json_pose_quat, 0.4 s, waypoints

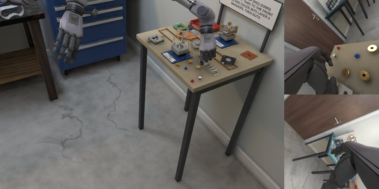R 339 -368 261, -13 -48 -87, 90 -42 10, 96, tips 15 -12 123, 26 105 124, 5 106 125, -16 106 122, -40 102 103. L 545 242 42, 18 6 -98, -59 81 -6, 17, tips 15 -24 108, 23 -69 110, 5 -43 74, -11 -40 66, -27 -37 60. Base. Camera 1108 -761 797, -52 53 -66, 70 72 3
{"right": {"position": [0.339, -0.368, 0.261], "rotation": [0.176, 0.820, 0.511, -0.188], "gripper": 0.096, "thumb": [0.015, -0.012, 0.123], "index": [0.026, 0.105, 0.124], "middle": [0.005, 0.106, 0.125], "ring": [-0.016, 0.106, 0.122], "little": [-0.040, 0.102, 0.103]}, "left": {"position": [0.545, 0.242, 0.042], "rotation": [0.096, -0.312, 0.945, 0.001], "gripper": 0.017, "thumb": [0.015, -0.024, 0.108], "index": [0.023, -0.069, 0.110], "middle": [0.005, -0.043, 0.074], "ring": [-0.011, -0.040, 0.066], "little": [-0.027, -0.037, 0.060]}, "base": [0.000, 0.000, 0.000]}

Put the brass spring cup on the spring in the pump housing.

{"right": {"position": [0.339, -0.368, 0.262]}, "left": {"position": [0.531, 0.232, 0.005], "rotation": [0.096, -0.316, 0.944, 0.001], "index": [0.022, -0.069, 0.110], "middle": [0.005, -0.044, 0.074], "ring": [-0.011, -0.040, 0.065]}}
